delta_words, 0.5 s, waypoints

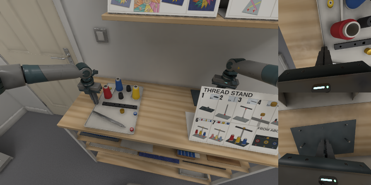R 526 603 552, 0 100 0, -92 0 40, 8. L -294 615 516, 0 100 0, 99 0 -17, 3. Base. Head 6 45. Camera 634, 0 71 70, 100 0 0

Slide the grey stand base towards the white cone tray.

R left 1 down 4 close 8 L left 52 away 2 tipaway 0 close 3 B500500500
